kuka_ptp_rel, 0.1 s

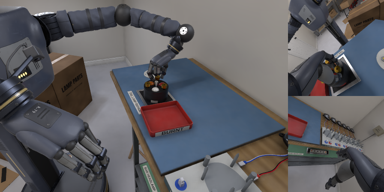R joints 69 70 -45 136 70 -95 58, 431 -262 208, 0 0 -100, 100 0 0, 96, tips 15 -12 123, 21 106 124, 4 106 125, -13 107 122, -28 104 102. L joints 96 36 -105 60 130 -105 -127, 540 260 105, 0 -2 -100, 88 47 -1, 28, tips 15 -26 124, 24 -68 125, 6 -69 125, -10 -41 66, -21 -39 60. Torso joints 692. Base. Camera 595 -430 497, -14 79 -59, 98 18 1

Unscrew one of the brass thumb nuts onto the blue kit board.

R: PTP_REL {A1 0.01, A2 0.05, A3 0.04, A4 0.02, A5 0.05, A6 0.01, A7 -0.01}
L: PTP_REL {A1 0.78, A2 -1.28, A3 -1.48, A4 0.31, A5 -1.72, A6 -1.35, A7 -5.54}
L: GRIP(27.5)
